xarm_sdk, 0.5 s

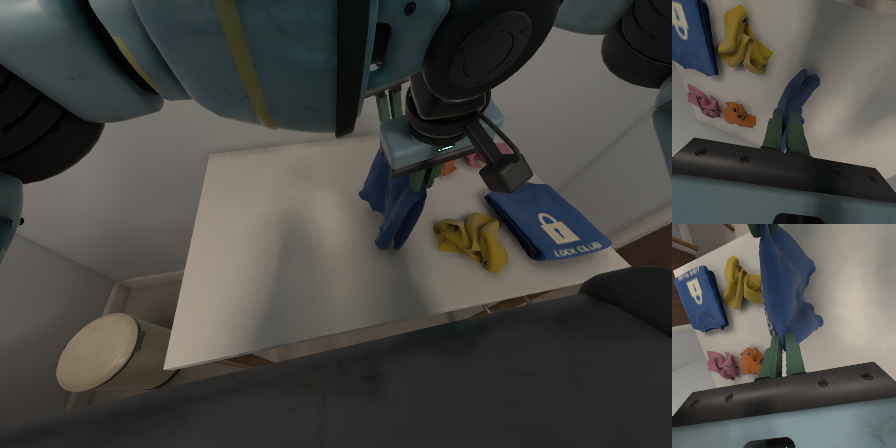R 547 -194 1048, -24 -26 -94, -3 96 -26, 7. L 411 -190 1045, 22 -25 -94, 2 97 -25, 8. Base. Head -11 54. Camera 192 -15 1282, 57 -12 -81, -20 -98 0
right.set_servo_cartesian([547.5, -193.8, 1047.6, -164.3, -13.6, 178.0])
right.set_gripper_position(55)
left.set_servo_cartesian([411.0, -190.4, 1045.5, -164.9, 12.8, -177.6])
left.set_gripper_position(58)
base.move(0.0, 0.0, 0.0)
head.move(-11.5, 54.3)

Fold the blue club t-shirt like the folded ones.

right.set_servo_cartesian([545.9, -162.0, 1015.3, -164.3, -13.6, 178.1])
right.set_gripper_position(32)
left.set_servo_cartesian([408.0, -158.0, 1015.4, -164.2, 13.2, -177.5])
left.set_gripper_position(46)
base.move(0.2, 0.0, 0.0)
